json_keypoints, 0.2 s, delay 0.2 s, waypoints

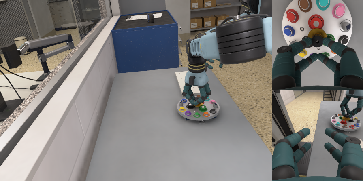R 215 -250 110, -9 96 -27, 100 9 0, 30, tips 19 -23 131, 19 23 131, -19 23 131, -19 -23 131. L 368 4 63, 0 0 -100, -80 59 0, 18, tips 19 17 131, 19 -18 131, -19 -6 127, -19 6 127. Base. Camera 540 767 531, 7 -88 -46, -99 -2 -11
{"right": {"points": [225.9, -364.9, 143.1, 190.5, -252.3, 110.1, 240.0, -247.7, 110.2], "thumb": [18.6, -23.0, 131.3], "index": [18.6, 22.9, 131.3], "middle": [-18.6, 23.3, 130.9], "ring": [-18.6, -23.4, 131.2]}, "left": {"points": [367.7, 4.1, 183.1, 352.1, 15.9, 63.2, 383.1, -7.0, 63.1], "thumb": [18.9, 16.6, 131.2], "index": [18.6, -18.1, 131.0], "middle": [-18.6, -5.8, 126.9], "ring": [-18.6, 6.4, 126.8]}, "base": [0.0, 0.0, 0.000]}

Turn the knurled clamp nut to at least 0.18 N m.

{"right": {"points": [226.3, -364.4, 143.1, 190.7, -251.9, 110.3, 239.8, -247.2, 110.2], "thumb": [18.6, -22.6, 131.5], "index": [18.6, 22.6, 131.3], "middle": [-18.6, 23.2, 130.8], "ring": [-18.6, -23.0, 131.1]}, "left": {"points": [375.4, -5.2, 183.5, 370.9, 5.6, 63.5, 378.3, -16.4, 63.5], "thumb": [18.9, 2.2, 125.9], "index": [19.6, 2.9, 122.0], "middle": [-18.6, 1.2, 123.7], "ring": [-18.6, -1.7, 123.6]}, "base": [-0.1, -0.1, 0.000]}
